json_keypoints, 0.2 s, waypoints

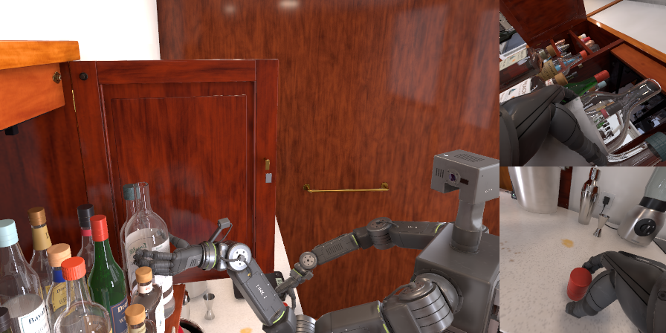R 590 51 938, -29 34 -90, 77 64 0, 54, tips 13 6 104, 20 72 106, 5 72 105, -8 34 56, -18 33 50. L 548 617 1465, 83 46 31, 49 -87 0, 81, tips 12 15 101, 16 -86 105, 2 -86 106, -12 -85 103, -24 -88 85. Camera -124 1041 1888, 63 -71 -31, -75 -67 0
{"right": {"points": [624.9, 10.9, 1045.9, 562.3, 27.4, 938.3, 618.7, 74.8, 938.0], "thumb": [12.5, 6.1, 104.4], "index": [19.6, 72.4, 105.7], "middle": [4.9, 72.4, 105.4], "ring": [-8.0, 33.8, 55.7], "little": [-17.9, 32.5, 50.2]}, "left": {"points": [448.7, 561.9, 1427.9, 572.9, 573.3, 1465.0, 524.1, 661.3, 1464.9], "thumb": [12.0, 15.3, 101.4], "index": [16.1, -86.3, 104.5], "middle": [1.8, -86.1, 105.7], "ring": [-11.6, -85.5, 103.4], "little": [-24.3, -88.3, 85.5]}}

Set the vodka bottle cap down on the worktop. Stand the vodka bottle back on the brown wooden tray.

{"right": {"points": [623.7, 10.4, 1046.5, 561.9, 26.8, 938.5, 618.0, 74.4, 938.7], "thumb": [12.6, 6.2, 104.5], "index": [19.6, 72.2, 105.7], "middle": [4.9, 72.8, 105.1], "ring": [-8.0, 33.8, 55.8], "little": [-17.3, 32.6, 49.6]}, "left": {"points": [447.4, 561.1, 1422.2, 570.1, 574.6, 1459.1, 525.2, 657.0, 1459.2], "thumb": [14.9, -20.4, 106.6], "index": [17.5, -66.4, 107.9], "middle": [3.3, -77.7, 107.0], "ring": [-10.6, -78.5, 105.1], "little": [-24.5, -86.5, 86.1]}}
